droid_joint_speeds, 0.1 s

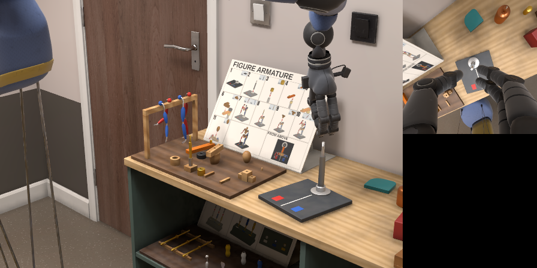R joints 70 64 -85 93 -69 -15 -113, 761 -547 216, 16 -2 -99, -66 -75 -9, 28, tips 0 -26 176, 15 25 178, -15 24 178. Torso joints 921. Base. Camera -769 -1289 825, 75 56 -35, 60 -80 -1

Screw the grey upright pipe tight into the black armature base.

[0.14, -0.18, -0.12, -0.29, -0.26, 0.24, -1.35, 0.81, 0.000, 0.000, 0.000, 0.000, 0.000, 0.000, 0.000, 0.000, 0.000, 0.000, 0.000, 0.000, 0.00]
